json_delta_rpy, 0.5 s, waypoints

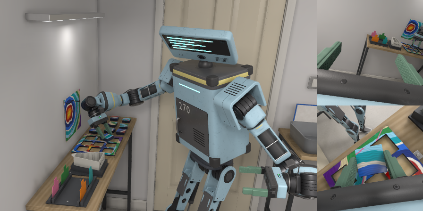R 391 -368 88, -31 54 -78, 87 49 -1, 54. L 230 506 258, 77 -63 -7, -63 -78 5, 110. Base. Camera 919 1077 782, -49 -82 -31, -87 50 5

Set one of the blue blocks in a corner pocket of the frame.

{"right": {"position": {"x": 9.5, "y": 40.6, "z": -8.4}, "rotation": {"roll": 0.0, "pitch": 0.0, "yaw": 21.3}, "grip": 0.40}, "left": {"position": {"x": -0.1, "y": 0.1, "z": 0.0}}, "base": {"forward": 0.0, "left": 0.1, "turn_left": 0.0}}
